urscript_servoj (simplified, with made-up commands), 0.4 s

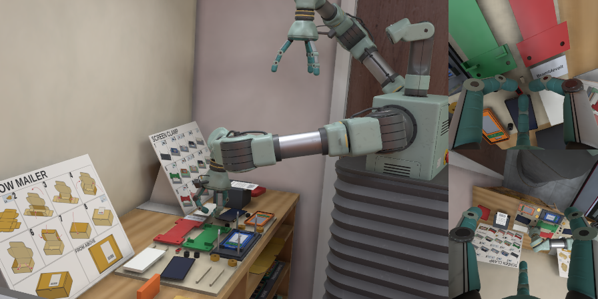R joints 133 9 -82 77 -106 143 113, 382 1 512, 0 0 -100, 0 100 0, 142, tips 0 -82 147, 71 41 147, -71 41 147. L joints 76 34 -86 89 -139 102 45, 558 199 43, 8 4 -100, 93 37 9, 21, tips 0 18 132, 17 -9 132, -16 -9 132. Torso joints 409. Base. Camera -282 1517 577, 51 -84 -20, -85 -53 6
right: servoj([2.3147, 0.1568, -1.4246, 1.3509, -1.8543, 2.5045, 1.9697])
right: rq_move(0)
right: set_thumb([0.000, -0.082, 0.147])
right: set_index([0.071, 0.041, 0.147])
right: set_middle([-0.071, 0.041, 0.147])
left: servoj([1.3253, 0.5988, -1.5040, 1.5552, -2.4237, 1.7833, 0.7899])
left: rq_move(217)
left: set_thumb([0.000, 0.018, 0.132])
left: set_index([0.017, -0.009, 0.132])
left: set_middle([-0.016, -0.009, 0.132])
set_torso([0.409])
set_base([0.000, 0.000, 0.0000])

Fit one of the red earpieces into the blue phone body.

right: servoj([2.3151, 0.1564, -1.4238, 1.3515, -1.8542, 2.5047, 1.9709])
left: servoj([1.3132, 0.6525, -1.4853, 1.6340, -2.4498, 1.8260, 0.9314])
left: rq_move(220)
left: set_index([0.015, -0.009, 0.132])
left: set_middle([-0.015, -0.009, 0.131])
set_base([0.000, 0.000, -0.0001])
